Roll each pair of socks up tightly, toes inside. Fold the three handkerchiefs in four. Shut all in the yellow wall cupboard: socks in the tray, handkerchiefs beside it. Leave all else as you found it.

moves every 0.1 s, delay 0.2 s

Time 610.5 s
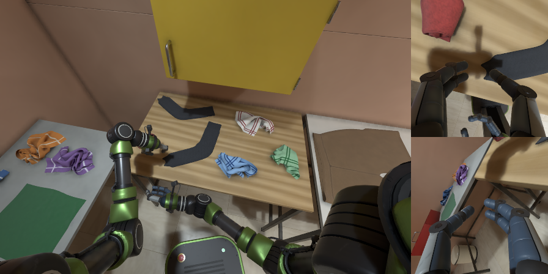C555 R441696314416532544553570548018t500482646i512517647m488517647e557659246 L440685359504597525600496500036t500526645i512473646m488473646e438654263 E491554

R510465518512496484500i500501500 L455496506509510501500t500499500i500500501m500500501
R510464517512496484500t500499500i500501500m500501500 L454497506508509500500t500495499i500502500m500502500
R513467515511496483500i500501500m500501500 L455498506508509500500t500498500i500503500m500503500
R517472514510497482500t500499500i500501500m500501500 L459498505507508500500t500498499i500502499m500502499
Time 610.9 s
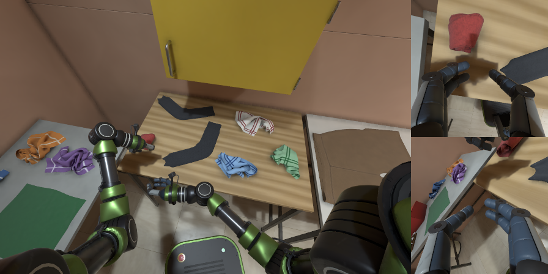C555 R444686319421542545561553559020t500481646i512518647m488518647e559659244 L425683362507593535599498487034t500525646i512474647m488475647e433653265 E491554

R522478515508499481500t500499500i500501500m500501500 L471499503505506501500t500495499i500504499m500504499
R527483516507502480500t500499500i500501500m500501500 L485499501t500499500i500501500m500501500
R533487518505505480500t500499500i500501500m500501500 Lt500497500i500503500m500503500
R538491519503507480500t500499500i500502500m500501500 Lt500503501i500501501m500500501
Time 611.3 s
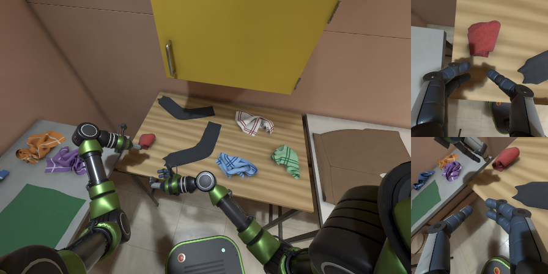C555 R450678324429552547568533566022t500480646i512519647m488519647e558659244 L413683363510591541598499479026t500521644i512477646m488478646e427651268 E491554

R542496518502509481500t500499500i500501500m500501500
R545499516500510482500t500499500i500501500m500501500
R547503513499511483500m500501500
R549505510498511483500t500499500i500501500m500501500
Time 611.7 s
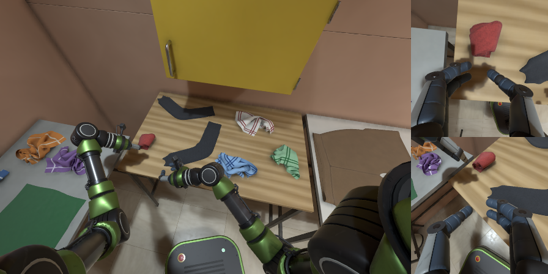C555 R462675330446564554578514561024t500479646i512520647m488520647e558659244 L412683364510591541598499478027t500522645i512478647m488478647e427651269 E491554

R549509506497511484500m500501500
R549511502495511484500t500499500i500501500m500501500
R549514497494510485500t500499500i500501500m500501500
R545515494493509486500
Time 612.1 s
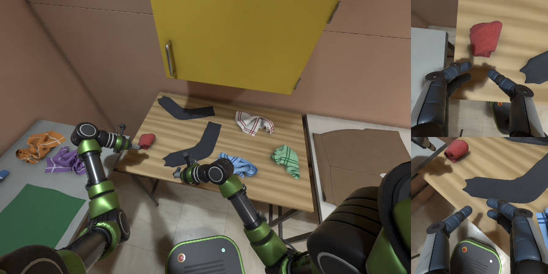C555 R479678334465574558586500551026t500478646i512521647m488521647e559658241 L412683364510591541598499478028t500523645i512478647m488478647e427651269 E491554

R532511494495506490500
R517506496
hold
hold
